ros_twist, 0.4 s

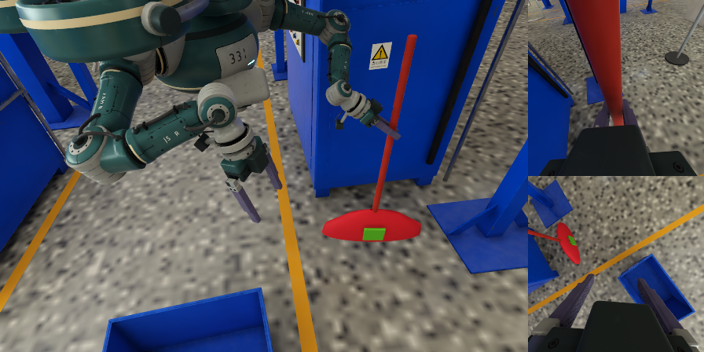R 352 -187 807, 19 17 -97, 16 -98 -14, 80. L 419 335 700, 64 45 -62, 58 -82 0, 20. Camera 656 -485 1251, -53 53 -66, 75 65 -9

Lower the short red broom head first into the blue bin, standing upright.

right_twist: {linear: {x: 0.123, y: 0.036, z: 0.163}, angular: {x: 0.39, y: -0.50, z: 0.35}}
right_gripper: {position: 0.080}
left_twist: {linear: {x: 0.005, y: -0.137, z: 0.067}, angular: {x: 0.00, y: 0.00, z: -0.68}}
left_gripper: {position: 0.000}
